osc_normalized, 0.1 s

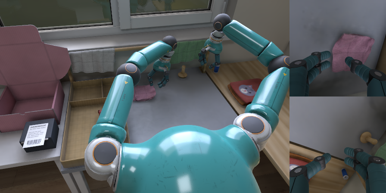R 586 -316 170, 17 -1 -98, 86 49 14, 26, tips 0 -22 146, 12 21 146, -12 21 147. L 602 -49 70, 0 24 -97, 0 97 24, 29, tips 0 24 146, 12 -22 146, -12 -23 147. Base. Camera -224 179 721, 74 -15 -65, -20 -98 0

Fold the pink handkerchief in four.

[0.000, 0.000, 0.000, 0.000, 0.000, 0.000, 0.58, 0.000, 0.000, 0.000, 0.000, 0.000, 0.000, 0.000, 0.000, 0.000, 0.001, -0.002, 0.045, 0.000, 0.000, 0.000, 0.53, 0.000, 0.000, 0.000, 0.000, 0.000, 0.000, 0.000, 0.000, 0.000, 0.000, 0.000, 0.000]
